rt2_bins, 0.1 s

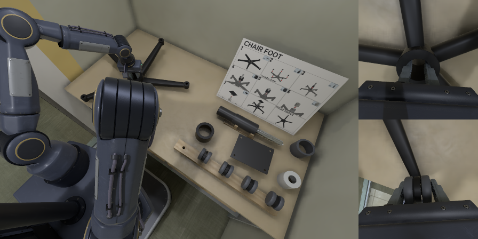R 371 62 62, 11 10 -99, 44 -90 -4, 54. L 570 253 62, 10 9 -99, -52 85 2, 26. Base. Camera 221 -301 743, 36 27 -89, 57 -82 -2

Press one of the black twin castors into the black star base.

0 128 129 124 128 128 128 153 128 128 128 128 128 128 174 128 128 128
